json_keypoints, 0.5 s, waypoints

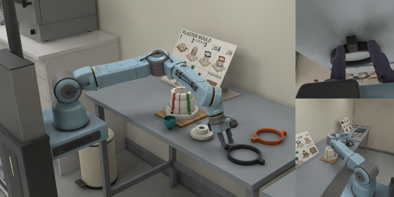R 407 -578 879, 3 -38 -93, 100 9 0, 35. Base. Camera -694 -1514 1714, 56 72 -41, 78 -63 -4
{"arm": {"points": [403.8, -532.5, 989.7, 380.0, -580.0, 878.6, 434.7, -575.3, 878.5]}, "base": [0.0, 0.0, 0.000]}

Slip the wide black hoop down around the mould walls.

{"arm": {"points": [409.8, -533.8, 977.1, 385.7, -581.4, 866.1, 441.2, -576.6, 865.9]}, "base": [0.0, 0.6, 0.000]}
